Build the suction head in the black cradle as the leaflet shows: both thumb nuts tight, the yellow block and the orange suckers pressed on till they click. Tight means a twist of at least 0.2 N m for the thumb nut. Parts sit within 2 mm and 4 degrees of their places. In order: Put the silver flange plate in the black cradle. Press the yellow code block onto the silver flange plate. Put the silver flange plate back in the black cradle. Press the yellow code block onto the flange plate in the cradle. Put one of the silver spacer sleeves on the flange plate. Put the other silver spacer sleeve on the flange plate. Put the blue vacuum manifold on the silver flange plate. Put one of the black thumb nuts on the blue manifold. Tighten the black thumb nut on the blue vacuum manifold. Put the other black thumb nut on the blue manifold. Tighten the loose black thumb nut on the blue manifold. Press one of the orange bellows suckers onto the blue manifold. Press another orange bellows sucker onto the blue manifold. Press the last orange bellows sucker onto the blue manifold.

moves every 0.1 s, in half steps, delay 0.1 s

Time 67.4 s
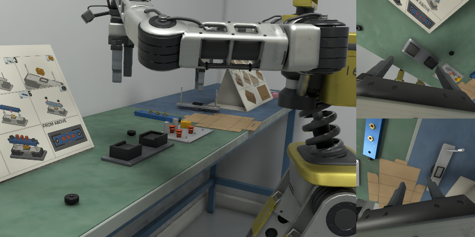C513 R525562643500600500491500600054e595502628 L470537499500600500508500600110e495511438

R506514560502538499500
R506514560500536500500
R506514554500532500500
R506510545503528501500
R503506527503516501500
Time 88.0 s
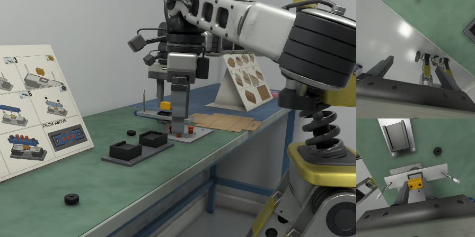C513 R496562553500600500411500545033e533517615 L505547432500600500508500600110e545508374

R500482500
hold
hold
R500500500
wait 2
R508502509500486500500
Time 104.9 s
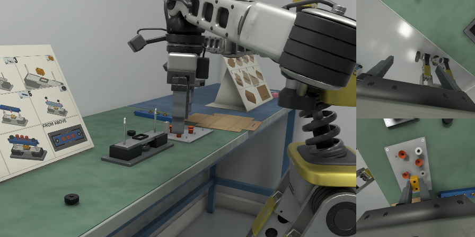C513 R509567564500600500411500546018e549518624 L505548432500600500508500600110e545508374

R454464409
R454464409
R454466407e418480424
R453470405e424466419
R451480406e436470416
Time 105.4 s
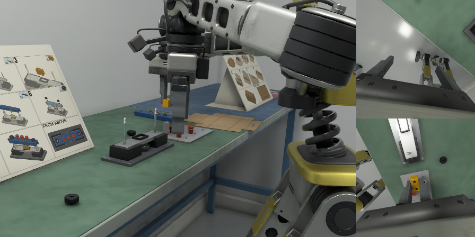C513 R496558539501600500411500546018e523516605 L505547432500600500508500600110e545507374

R453500409 Le502498499
R457522414
R463548429
R470560445
R480560463
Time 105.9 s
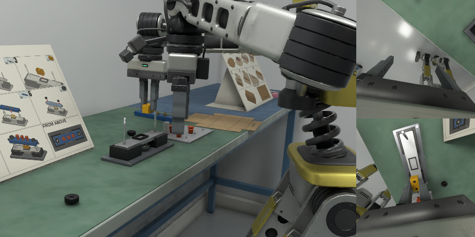C513 R484560516501600500411500546018e509515583 L505548432500600500508500600110e545508374

R488546477
R495526489
R498510496
hold
hold
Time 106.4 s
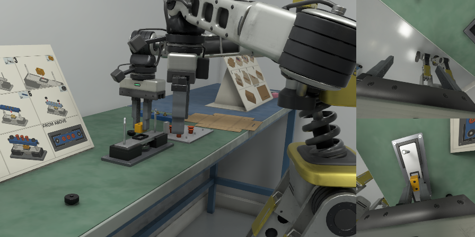C513 R481570510500600500411500546018e507520577 L505547432500600500508500600110e545508374

hold
R500506500
R498514501
R498518501
R500516500
R500514500
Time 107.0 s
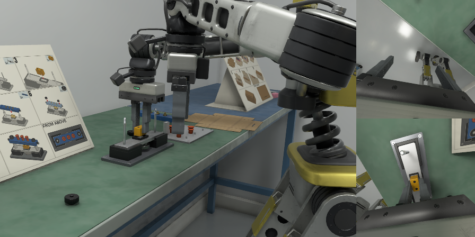C513 R481572510500600500411500546018e507521577 L505548432500600500508500600110e545508374

R500516500
hold
hold
R500502500
R500498500
hold
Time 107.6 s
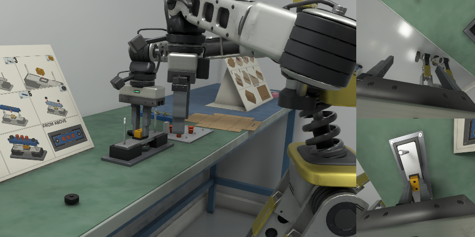C513 R481574510500600500411500546018e508522577 L505548432500600500508500600110e545508374

hold
R500498500500500500515
R500498500500500500511
hold
hold
R501486502
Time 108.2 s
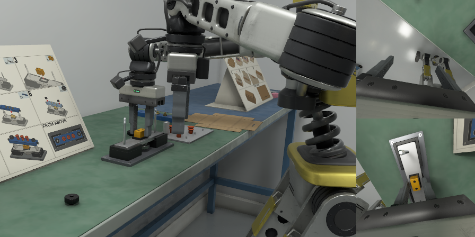C513 R481574510500600500411500546033e508522577 L505547432500600500508500600110e545508374

R502462504
R506442519
R515432539500500500503
R521438560
R527450573
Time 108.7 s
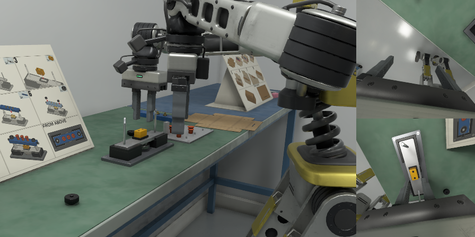C513 R482563514500600500411500546032e508516581 L505548432500600500508500600110e545508374

R528474581
R531500587
R532524584
R530542581
R527548573
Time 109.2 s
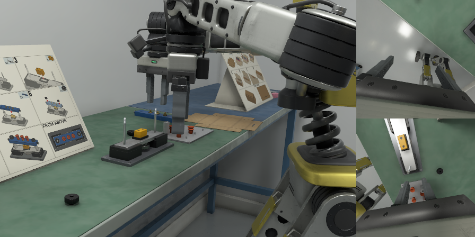C513 R490558536500600500411500546032e519515601 L505548432500600500508500600110e545508374

R523546564
R520538552
R515530541
R509520527
R503508512
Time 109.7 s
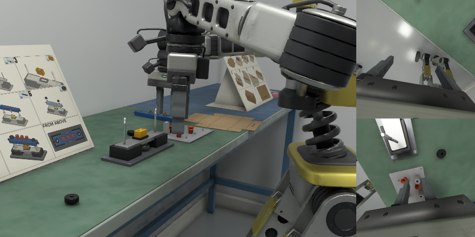C513 R496569552500600500411500546032e533519614 L505547432500600500508500600110e545508374

hold
hold
R500500500
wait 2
R500520500
R500540500e502510499
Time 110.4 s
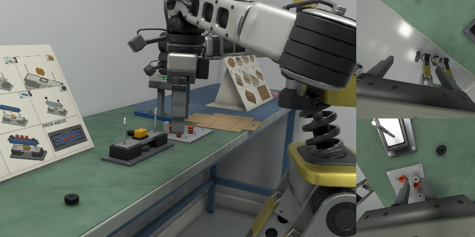C513 R497571554500600500411500546032e534520615 L505547432500600500508500600110e545508374

R500548500e502510499
R500542500
R500524500
hold
R500500500
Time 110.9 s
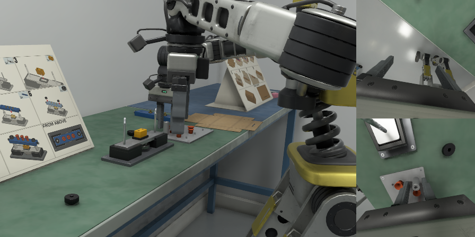C513 R497580554500600500411500546032e535522615 L505548432500600500508500600110e545508374

R500500500500500500468
hold
hold
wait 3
R499472498
R496444491
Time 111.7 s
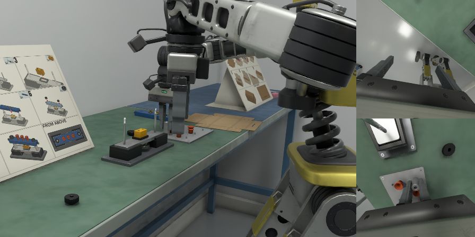C513 R497580554500600500411500546017e535522615 L505548432500600500508500600110e545508374

R493430468
R487430445
R482430432
R482432427
R484440431
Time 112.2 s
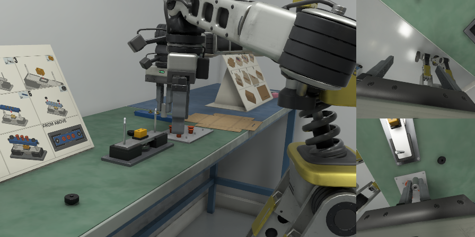C513 R494563543500600500411500546017e525517608 L505548432500600500508500600110e545508374

R485448439
R489468453
R492486466
R495498483
R498500494
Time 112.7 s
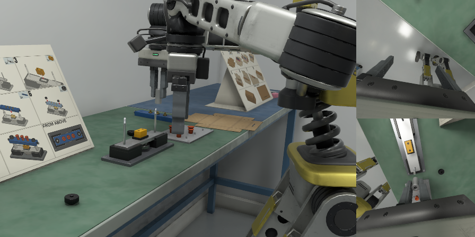C513 R491552528500600500411500546017e515512595 L505548432500600500508500600110e545508374

hold
hold
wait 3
R495508493
R493516488
R494518492
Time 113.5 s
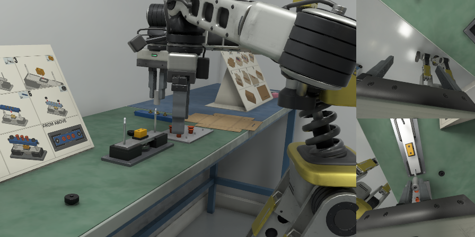C513 R490553527500600500411500546017e514512594 L505547432500600500508500600110e545508374

R499516498
R500516500
R500518500
R500518500
R500516500
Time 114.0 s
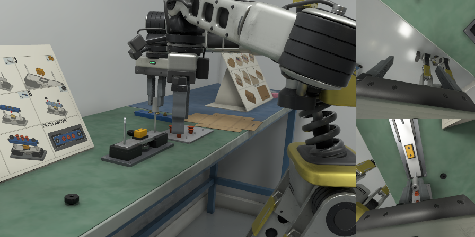C513 R489558526500600500411500546017e514514593 L505548432500600500508500600110e545508374

hold
R500502500
hold
hold
R500528500
R500556500
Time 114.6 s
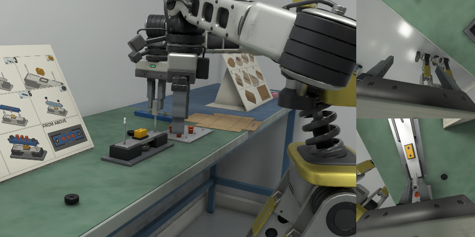C513 R489560526500600500411500546017e514515593 L505547432500600500508500600110e545508374

R500562500
R500550500
R500528500
hold
R500502500
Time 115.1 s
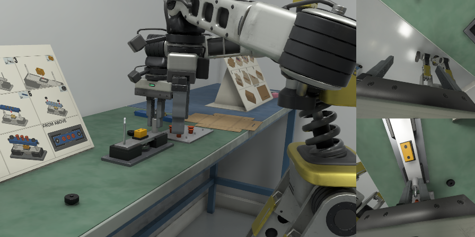C513 R489572526500600500411500546017e515521593 L505547432500600500508500600110e545508374

hold
R500502500500500500515
R500502500500500500511
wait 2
R500494500
R500474500
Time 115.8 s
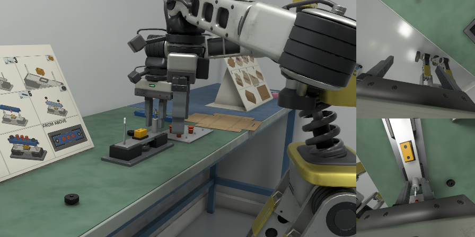C513 R489572526500600500411500546028e515522593 L505548432500600500508500600110e545508374

R501448502500500500504
R503428507
R506424519
R515456546
R527498573
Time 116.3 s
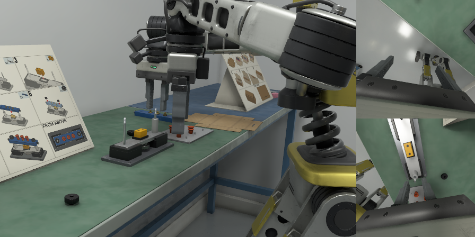C513 R490558528500600500411500546032e515515595 L505548432500600500508500600110e545508374

R531526587
R530534585
R531536583
R531536583e575502559
R526534576e571496550
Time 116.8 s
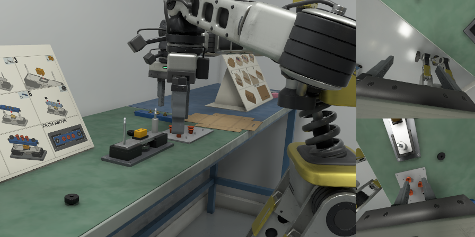C513 R498563550500600500411500546032e531517613 L505548432500600500508500600110e545508374

R524528566
R520522552
R515516539
R507510521
hold
